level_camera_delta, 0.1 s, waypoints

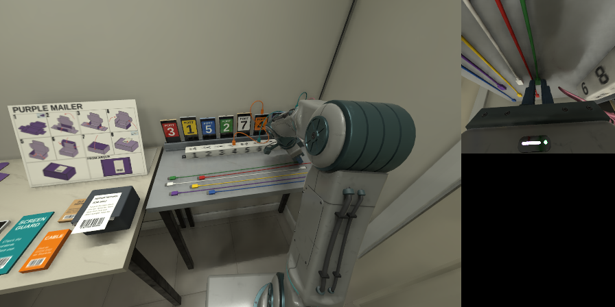R 306 443 526, 60 79 10, -15 -1 99, 11. Head -2 38. Camera 464, 0 61 79, 100 0 0

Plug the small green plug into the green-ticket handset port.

R480450500512513516489 E499498
